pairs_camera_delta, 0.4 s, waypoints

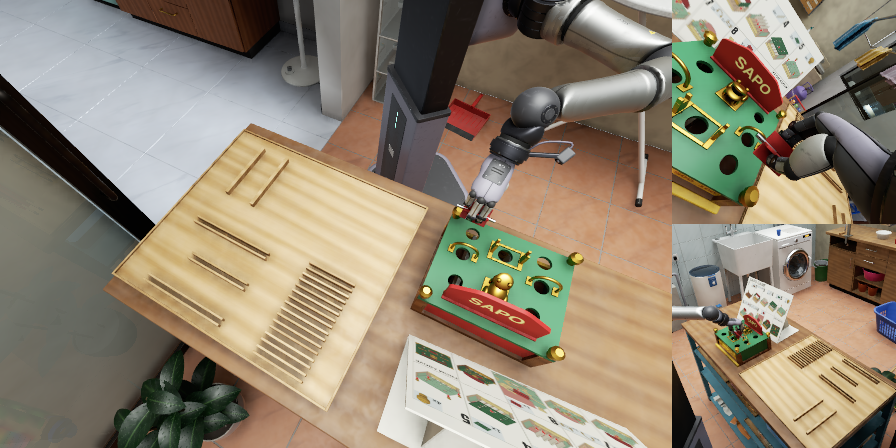R 273 -21 651, -4 54 84, -58 68 -46, 9, tips 13 27 104, 20 49 105, 5 48 105, -8 36 47. Base. Camera 748, -3 -48 -88

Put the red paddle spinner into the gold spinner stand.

position x=+80 y=+51 z=-15 rotation rx=-1.6 ry=-3.1 rz=-3.9 grip=-9 thumb thumb_x=+0 thumb_y=+9 thumb_z=-2 index index_x=-1 index_y=-5 index_z=-1 middle middle_x=+0 middle_y=-4 middle_z=-2 ring ring_x=+0 ring_y=+1 ring_z=+0 | base forward=+0 left=+0 turn_left=+0.0
